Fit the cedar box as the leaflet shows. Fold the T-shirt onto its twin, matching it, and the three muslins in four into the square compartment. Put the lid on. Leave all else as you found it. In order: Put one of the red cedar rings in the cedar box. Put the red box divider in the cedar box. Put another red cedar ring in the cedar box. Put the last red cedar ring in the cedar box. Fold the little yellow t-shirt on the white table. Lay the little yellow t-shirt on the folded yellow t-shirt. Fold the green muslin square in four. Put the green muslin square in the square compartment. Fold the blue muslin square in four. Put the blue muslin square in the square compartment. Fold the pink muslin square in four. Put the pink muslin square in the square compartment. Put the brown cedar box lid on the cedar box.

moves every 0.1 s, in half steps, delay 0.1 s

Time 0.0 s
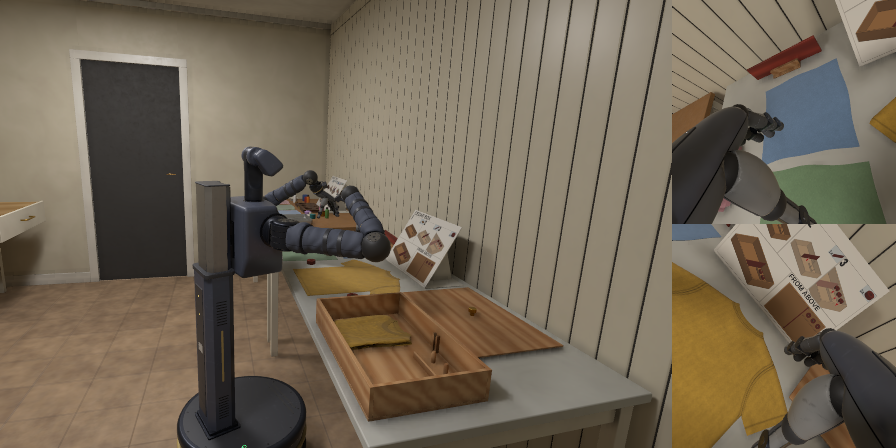C512 R536604640500600500581500558096t515488623i521606624m504606625r487607622l472604602e535587553 L495600753500600500419500442096t515512623i521394624m504394625r487393622l472396602e409592761

hold
E490499
E466497
E433495
E401492
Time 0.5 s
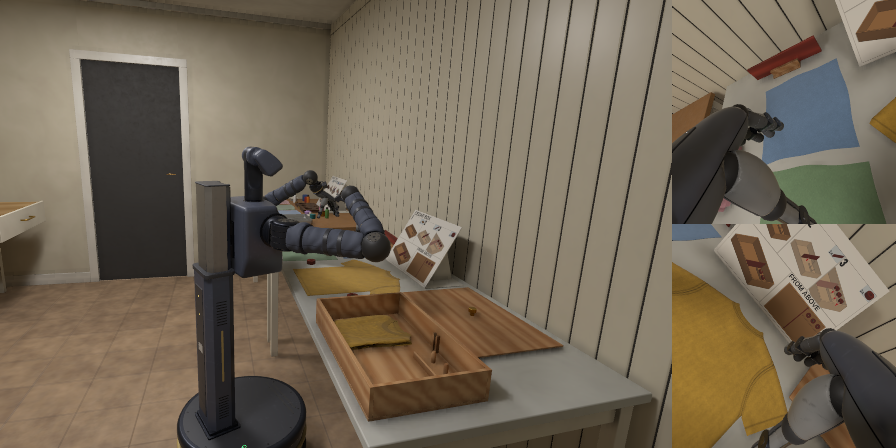C512 R536604640500600500581500558096t515488623i521606624m504606625r487607622l472604602e535587553 L495600753500600500419500442096t515512623i521394624m504394625r487393622l472396602e409592761

E380490
E373490
E382491
E406493
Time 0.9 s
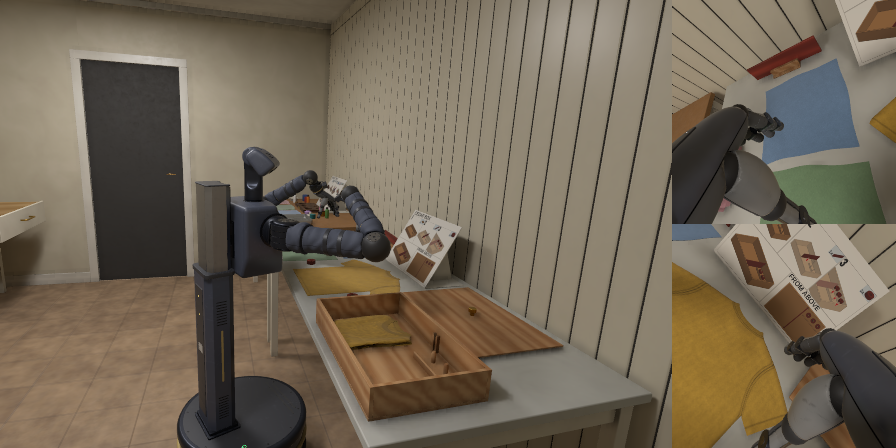C512 R536604640500600500581500558096t515488623i521606624m504606625r487607622l472604602e535587553 L495600753500600500419500442096t515512623i521394624m504394625r487393622l472396602e409592761

E441495
hold
hold
hold
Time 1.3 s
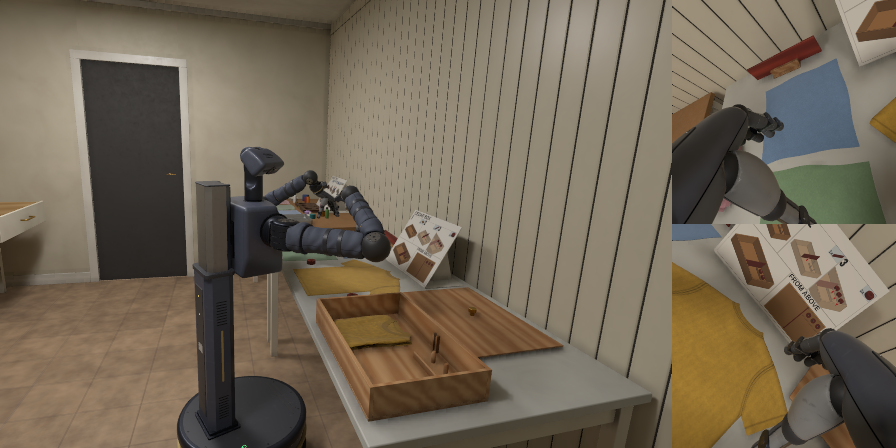C512 R536604640500600500581500558096t515488623i521606624m504606625r487607622l472604602e535587553 L495600753500600500419500442096t515512623i521394624m504394625r487393622l472396602e409592761

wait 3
E501500
E516493
E544481
E578466
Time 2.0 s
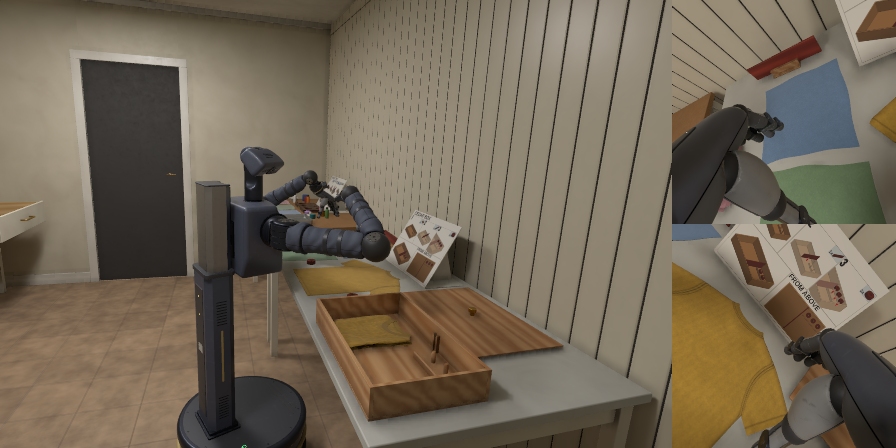C512 R536604640500600500581500558096t515488623i521606624m504606625r487607622l472604602e535587553 L495600753500600500419500442096t515512623i521394624m504394625r487393622l472396602e409592761

E606453
E622446
E621447
E603455
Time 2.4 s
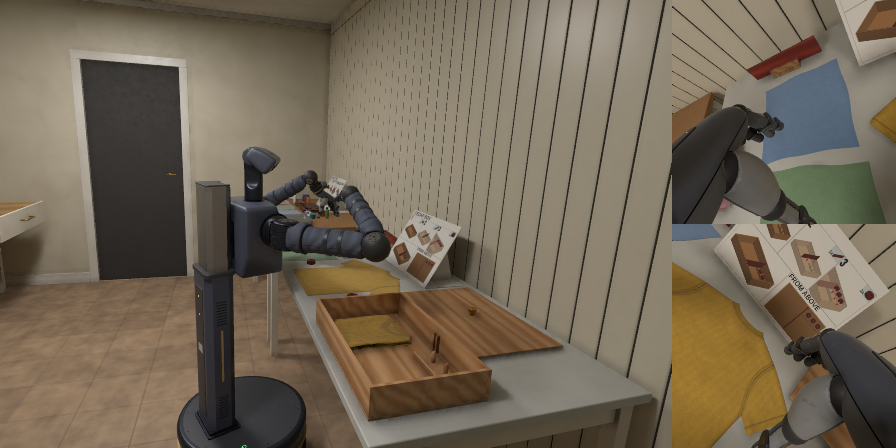C512 R536604640500600500581500558096t515488623i521606624m504606625r487607622l472604602e535587553 L495600753500600500419500442096t515512623i521394624m504394625r487393622l472396602e409592761

E570469
hold
hold
hold
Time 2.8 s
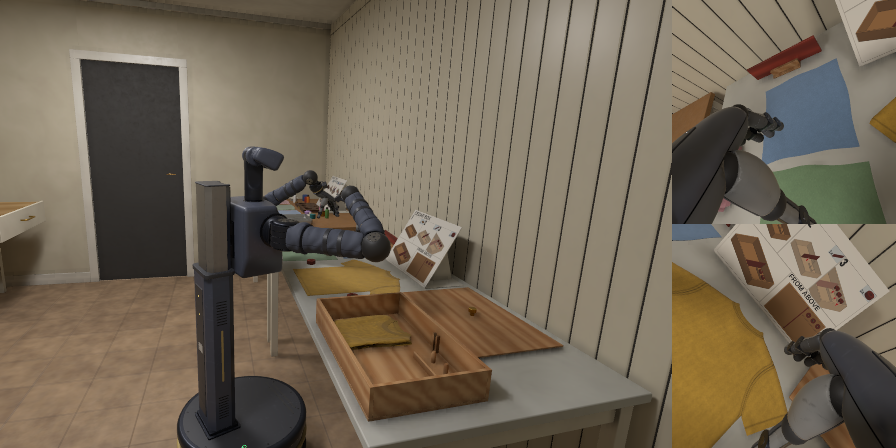C512 R536604640500600500581500558096t515488623i521606624m504606625r487607622l472604602e535587553 L495600753500600500419500442096t515512623i521394624m504394625r487393622l472396602e409592761

hold
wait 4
Ri501500500r500489501l500498501
Ri502500500m501500500r500458494l502476507
Ri502500500m502500500r502437467l506446496
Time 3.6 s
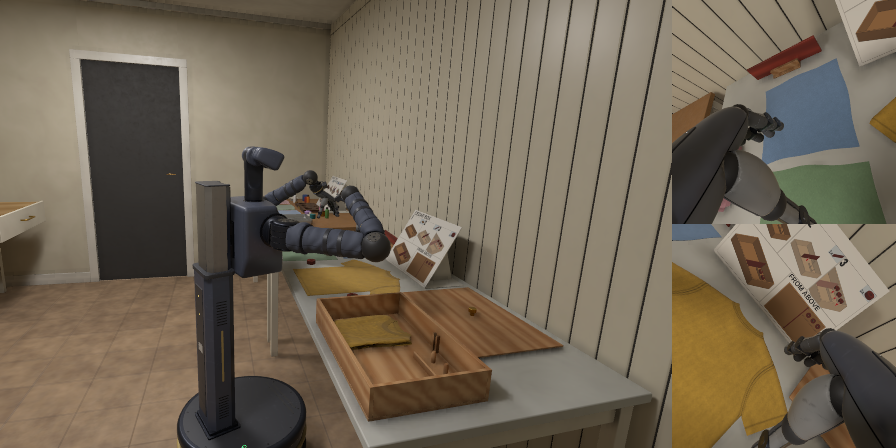C512 R536604640500600500581500558096t515488623i521606624m504606625r487604622l472604603e535587553 L495600753500600500419500442096t515512623i521394624m504394625r487393622l472396602e409592761

Rm502500500r503450448l507439468
Rl505462455
Rl501489465
Rl500500486
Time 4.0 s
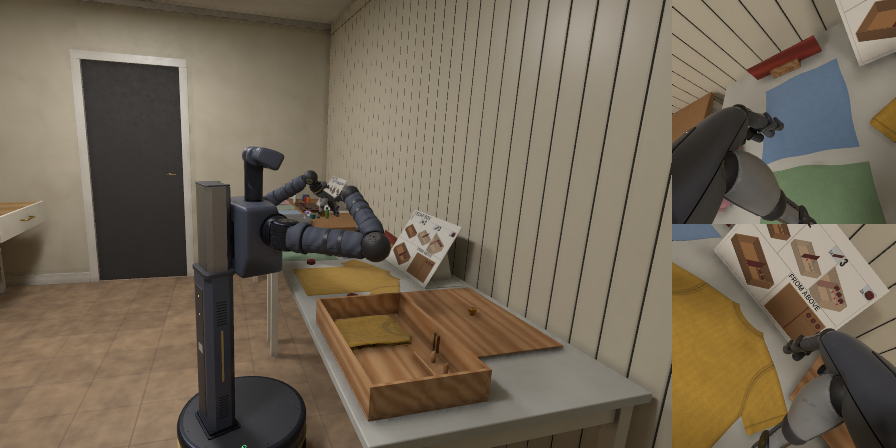C512 R536604640500600500581500558096t515488623i523606624m506606625r490540572l479537570e535587553 L495600753500600500419500442096t515512623i521394624m504394625r487393622l472396602e409592761

Rt500501500i500498501m500499500r500501495l500501494 Lt500499500i500501500m500501500r500501500
R491502509500498500500t500509501i500488501m500491500 L489498508500496500500t500491501i500509501m500509500r500509500l500507504
R477506524500492500500t500511501i500486501m500488500 L473496522500490500500t500488501i500513501m500512500r500512500l500509505
R460510543500486500500t500514501i501489500m500488500r500500499 L454496542500482500500t500485501i500514501m500512500r500512500l500509504
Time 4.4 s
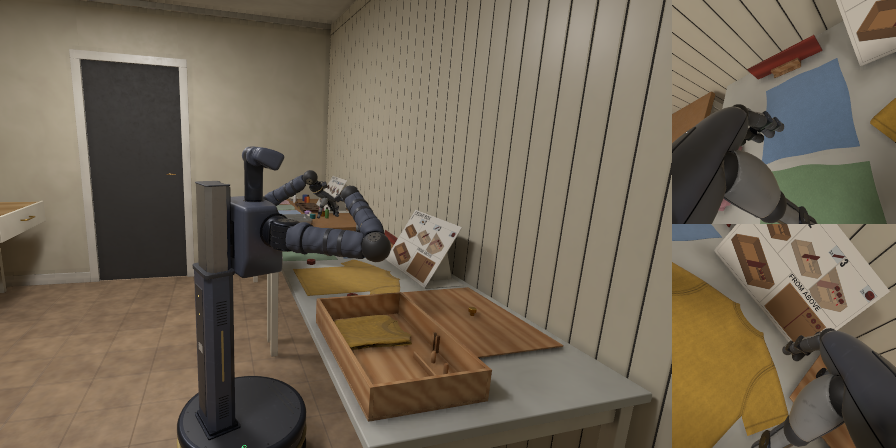C512 R535604641500600500581500559091t515493624i523597626m506601625r490540567l478539560e537587556 L494600754500600500420500440092t515506624i521401625m504399625r488399622l472399604e406592761

R445512559500482500500t500503501i501502500m500499500 L435494557500474500500t500487500i500512500m500512500r500512500l501510504
R436514568500478500500t500513501i500495500m500494500r500500498l500501498 L427492564500470500500t500488500i500511500m500512500r500512500l501508502
R435516570500478500500t500504500i500496500m500496500r500499500l501500500 L424490565500470500500t500494500i500509500m500512500r500512500l500509502
R436518568500478500500t500501499i500497500r500499500 L425490563500470500500t500495500i500505500m500505500r500505500
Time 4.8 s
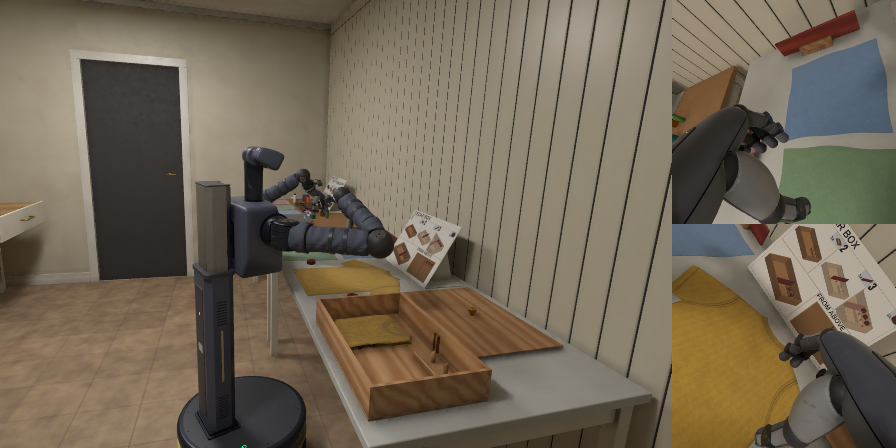C512 R522607654500600500571500571070t515506625i524590626m506592625r490540565l478539559e542588573 L480599766500600500434500425060t515490624i521417626m504415625r488415622l473412609e393591762

R436516568502478501500t500499500i500499500m500498500r500500501e511500584 L423492562500470500500t499500500i500500499m499500500r500504500l500505500
R436516568502478501500t501515499i499492500m500491499r500501498l500501498e506500586 L419492557500470500500t500489499i500505499m500502499
R436514568501478498500t500499500i500501500m500499500r500501500l500501500e502502589 L413490552500470500500t500498500i500501500m500502500
R439518567500480500500t500509500i500496500m500495500r500500499l500500499e497502586 L410492544499470502500t501492499i500506500m500504500
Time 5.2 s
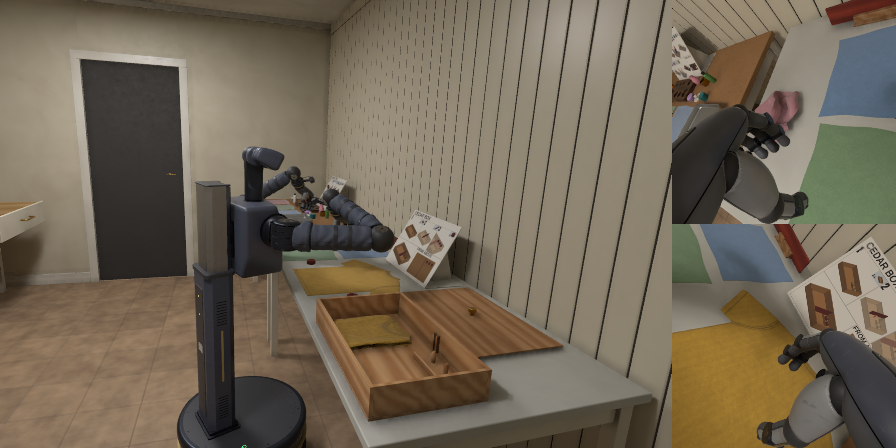C512 R508611670500600500558500581057t515513625i523584626m506585625r490540565l479539559e543588593 L462597780501600500453500412049t515484624i521422625m504419625r488420622l473418609e379590760

R442520565500480500500t499492499i500504499m500504500r500500501l500500501 L407494538501470503500t500503500i500499500m500501500
R448522563502482501500t500495499 L404494530502472501500i500498500
R451524560502484501500i500503500l500500501 L401492522500472500500
R456526560502484501500t500497500 L402494513500474500500
